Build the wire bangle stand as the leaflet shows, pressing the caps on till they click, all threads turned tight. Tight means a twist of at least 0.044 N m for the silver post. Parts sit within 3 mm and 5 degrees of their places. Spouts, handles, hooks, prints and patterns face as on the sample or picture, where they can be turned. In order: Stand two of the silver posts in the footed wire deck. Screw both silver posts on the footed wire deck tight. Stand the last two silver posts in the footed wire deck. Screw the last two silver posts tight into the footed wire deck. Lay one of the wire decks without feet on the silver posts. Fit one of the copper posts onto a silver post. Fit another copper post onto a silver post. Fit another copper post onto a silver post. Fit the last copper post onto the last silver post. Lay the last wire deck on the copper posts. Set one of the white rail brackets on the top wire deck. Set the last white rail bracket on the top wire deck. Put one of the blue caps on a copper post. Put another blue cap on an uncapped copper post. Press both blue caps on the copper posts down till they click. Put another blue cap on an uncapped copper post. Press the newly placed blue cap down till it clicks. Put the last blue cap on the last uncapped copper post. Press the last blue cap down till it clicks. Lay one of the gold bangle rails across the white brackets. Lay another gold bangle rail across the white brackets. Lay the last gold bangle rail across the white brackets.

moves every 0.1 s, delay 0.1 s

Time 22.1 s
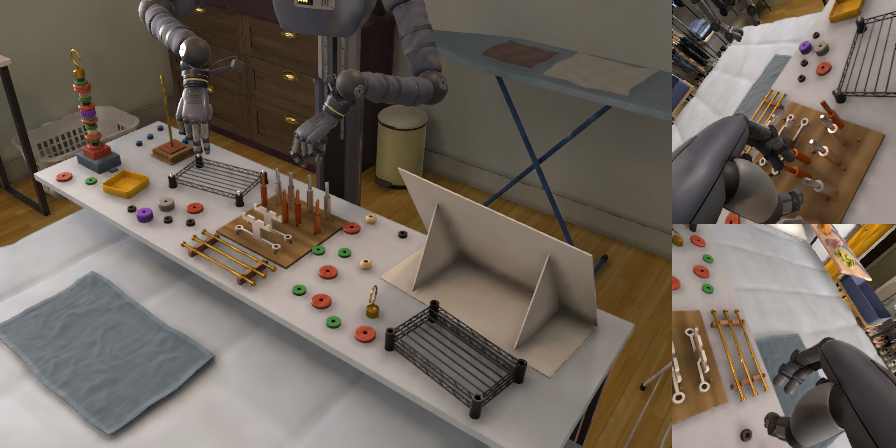C534 R420679606500600500503500400027t515526625i524569626m506568625r490540566l479539559e377626700 L483699619501600500593499537028t515475625i524431625m506432625r490460566l479461560e565671674

L500507500
hold
hold
hold
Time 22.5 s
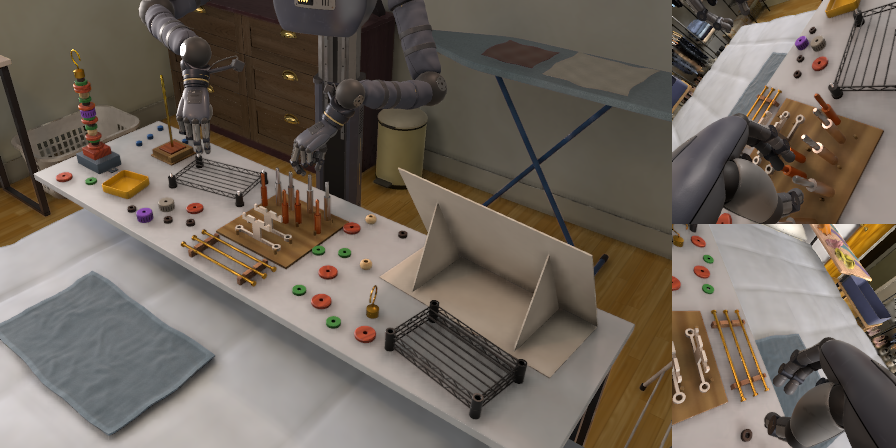C534 R420679606500600500503500400027t515526625i524569626m506568625r490540566l479539559e377626700 L483702619500600500593500537028t515475625i524431625m506432625r490460566l479461560e565671675

L500504501
L500510501
L500518501
L500524500
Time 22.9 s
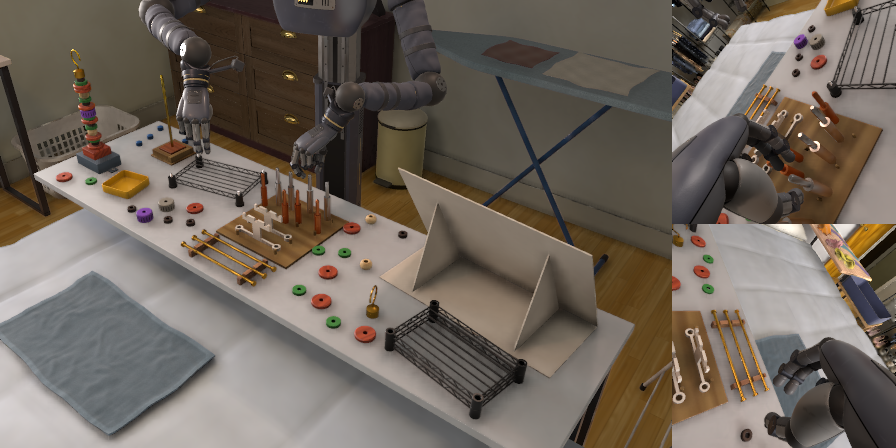C534 R420679606500600500503500400027t515526625i524569626m506568625r490540566l479539559e377626700 L483706619500600500593500537028t515475625i524431625m506432625r490460566l479461560e565672676

L500528500
L501528500
L501522500
L500514500
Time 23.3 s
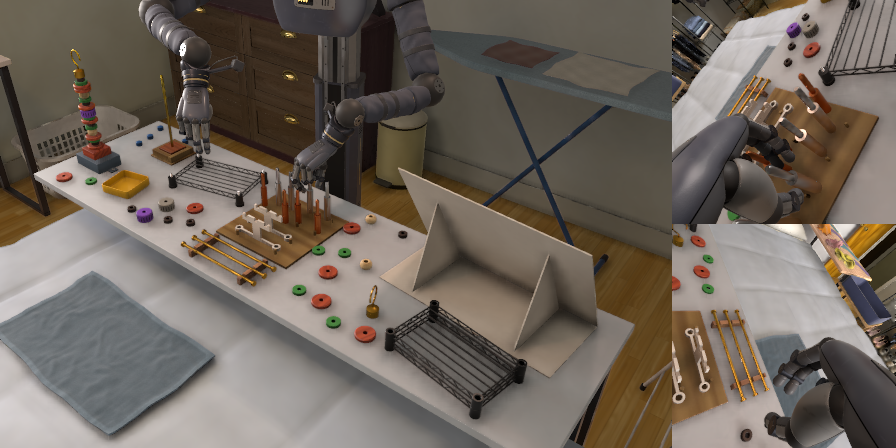C534 R420679606500600500503500400027t515526625i524569626m506568625r490540566l479539559e377626700 L483717619500600500593500537028t515475625i524431625m506432625r490460566l479461560e565674679

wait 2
L500500500
hold
Lt500495500i500503501m500504500
Lt500494500i500509501m500505500
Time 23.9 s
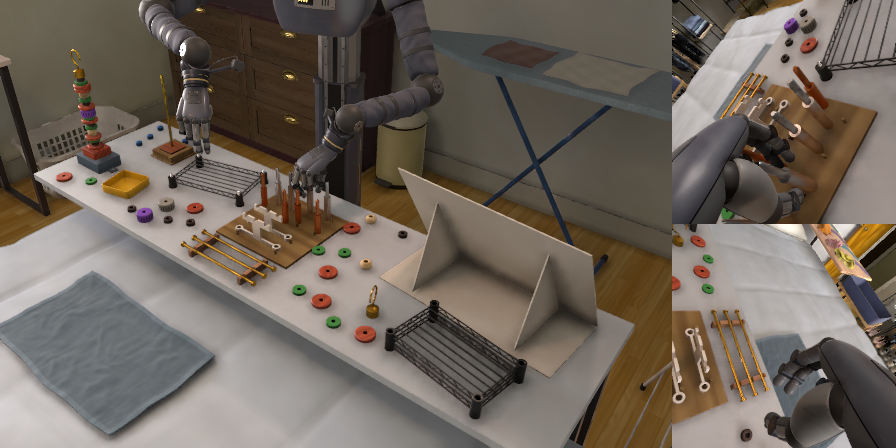C534 R420679606500600500503500400027t515526625i524569626m506568625r490540566l479539559e377626700 L483719619500600500593500537028t515474625i524431625m506432625r490460566l479461560e564674679

Lt500494500i500504500m500505500
Lt500495500i500507500m500505500
Lt500497499i500503499m500501499
Lt500493498i499506499m500503499r500500499l500500499
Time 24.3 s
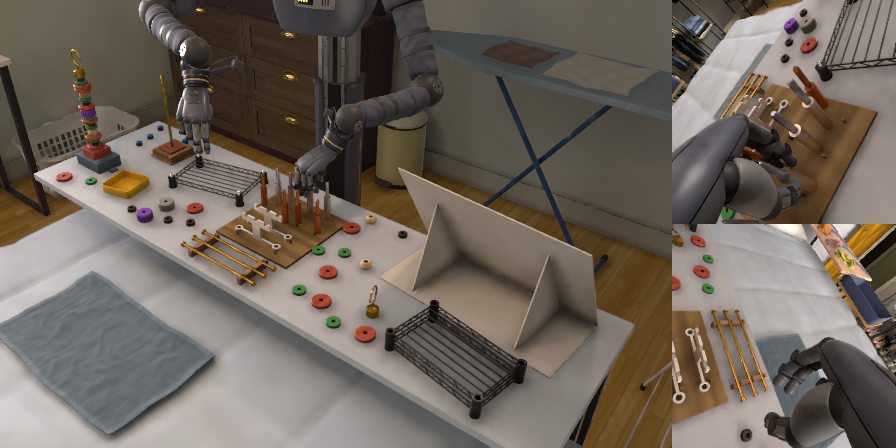C534 R420679606500600500503500400027t515526625i524569626m506568625r490540566l479539559e377626700 L483719619500600500593500537014t515468625i524438626m506438625r490460566l479461560e564674679

R501500500 L500499500t500498499i500502499r500501500
R504501502 L500494500t500493498i499504499m500504499r500500499
R510502504 L500486500t501489497i499505498m500506498r500500497l500500497
R519504506500499500500 L502474501i499506498l501500497e502498497
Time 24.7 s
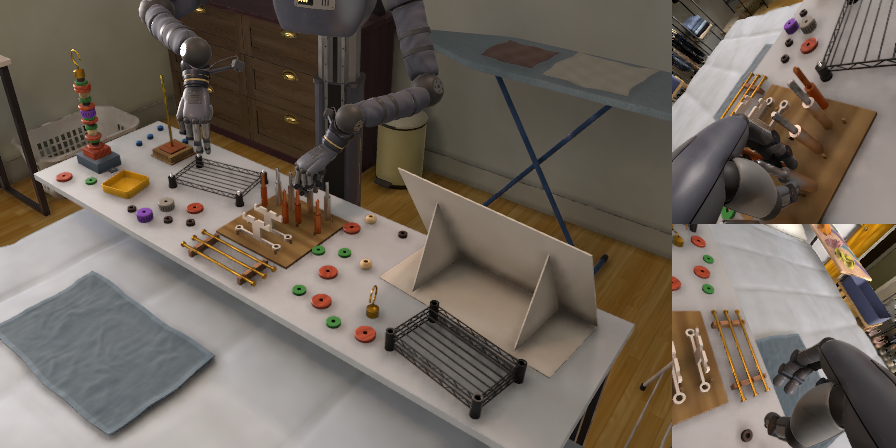C534 R421679607500600500503500400027t515526625i524569626m506568625r490540566l479539559e378627700 L483717619500600500593500537010t515466624i524441625m506439625r490460565l479461559e565674679

R529505509500498500500 L504464502500499500500t501492498i499504499m500504499r500500497
R538507512500498500500 L513459506500495500500t501491497i499504499m500505498r500500497l501499498
R544509515500498500500 L523460510500490500500t501489497i499505499m500506498l501499498
R548511516500498500500 L534471515500486500500t501488496i499506498m500507497r500500497l500500498
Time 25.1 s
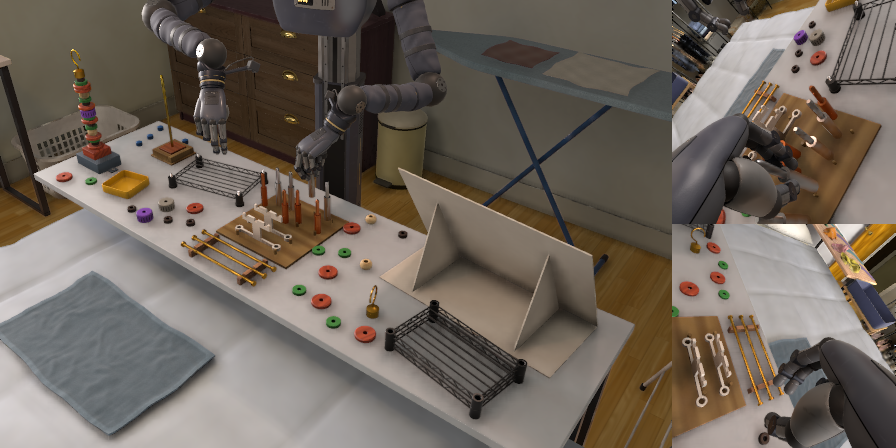C534 R434682611500600500505500400027t515526625i524569626m506568625r490540566l479539559e382630697 L487702620500600500591500542009t515465624i523441625m506439625r490460561l479460555e570672679

R548511516500498500500e518510489 L542483518500483499500r500499497l500500498
R548512516500498500500e520510488 L545494519501481499500t501490497l500500498
R546514515500498500500e522513489 L544499519501481500500t500491497i499505498m500505497r500499498l500499498
R544519514500497500500e523515490 L540501518500483500500m500505498r500499498
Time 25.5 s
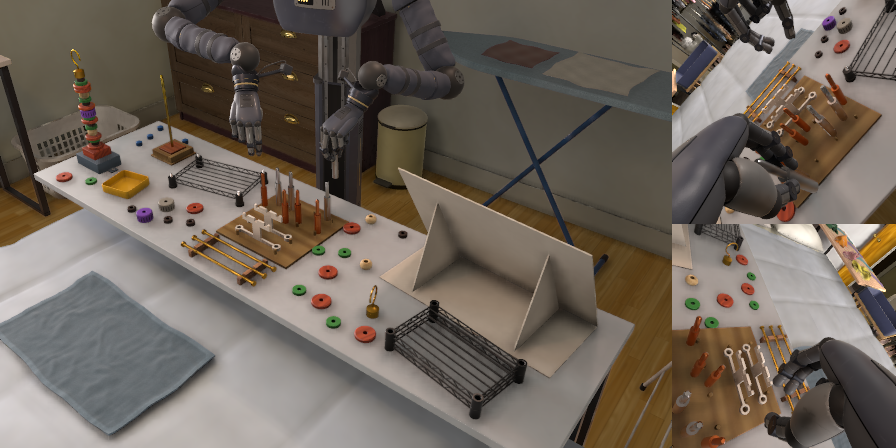C534 R454687618500600500508500400027t515526625i524569626m506568625r490540566l479539559e390635693 L504696628500600500577500563009t516465624i524442625m506440625r490459558l479460553e585671692

R540522513 L535500515500485500500t500492497i499504498l500499499
R529526510500499500500 L525499510500489500500t501489497m500506498r500499499l500499499
R518527506500499500500 L515498506500493499500t501488496i499505498r500499499
R507522503 L506499503
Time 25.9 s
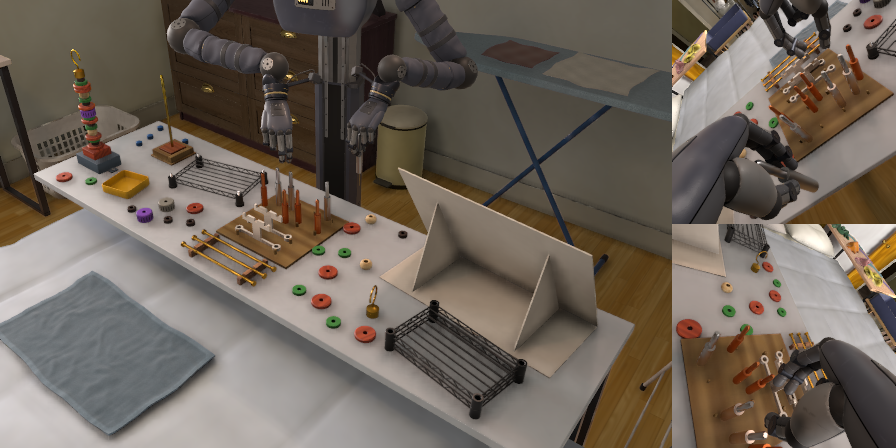C534 R469697622500600500511500401027t515526625i524569626m506568625r490540566l479539559e399642691 L518696633499600499564501577009t515465624i523442625m506440625r490458557l478459551e592669702

R501514501 Lr499499499
R499507500 Lm499507497
hold
hold
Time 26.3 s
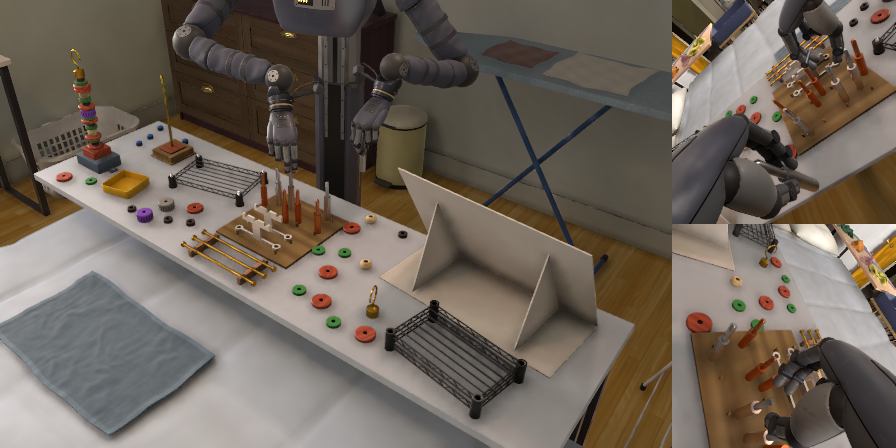C534 R470702623500600500511500401027t515526625i524569626m506568625r490540566l479539559e400644691 L518696634500600500562500578009t515465624i524442625m506440625r490457556l478458551e592669702

hold
R500504500
R501510499500500499500
R501519499
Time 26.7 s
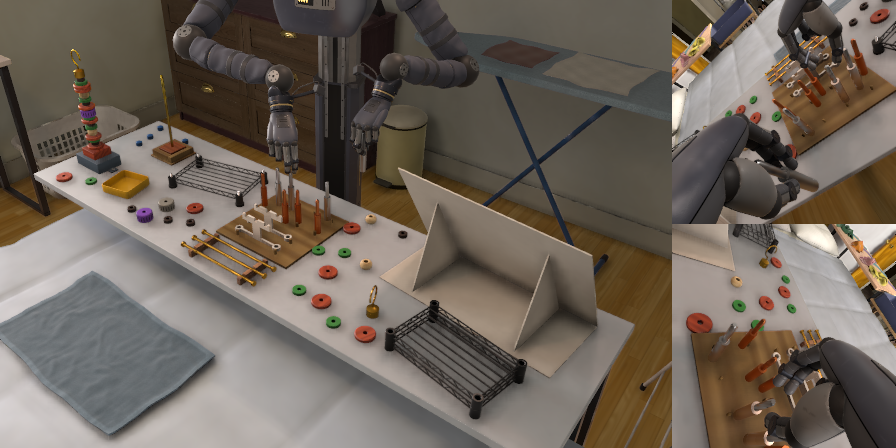C534 R470703623500600500511500401027t515526625i524569626m506568625r490540566l479539559e400645692 L518696634500600500562500578009t515464624i524442625m505440625r489457556l478458551e592669702

R501526500e506508503
R500529501
R500527500
R500522500
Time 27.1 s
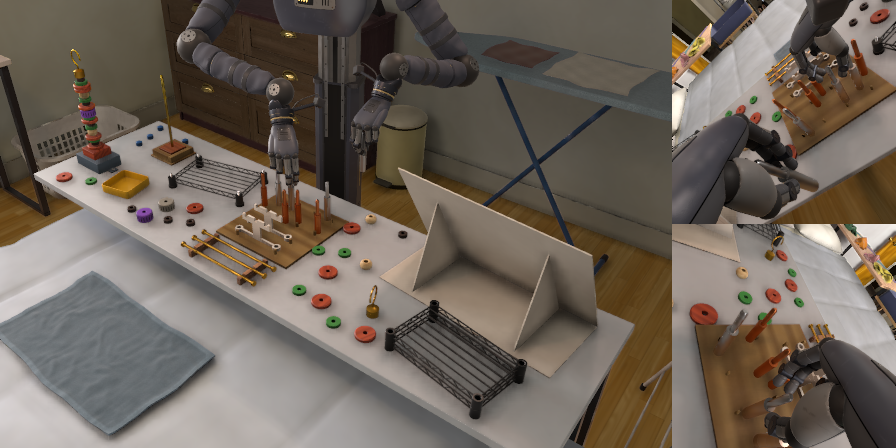C534 R471714622500600500511500401027t515526625i524569626m506568625r490540566l479539559e403650693 L519696634500600500562500578009t515464624i524442625m505440625r489457556l478458551e592668703

R500513500
R500506500 L500499500
hold
hold
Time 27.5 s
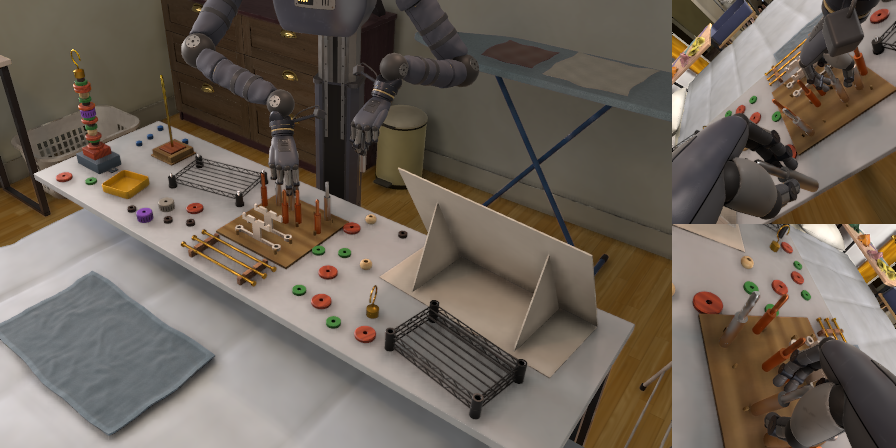C534 R471719622500600500511500401027t515526625i524569626m506568625r490540566l479539559e404651694 L518696634500600500563500578009t515464624i524442625m505440625r489457556l478458551e592668703

hold
Rt500505500i500494500m500495500
hold
Rt500505500i500494500m500495500
Rt500505500i500495500m500495500
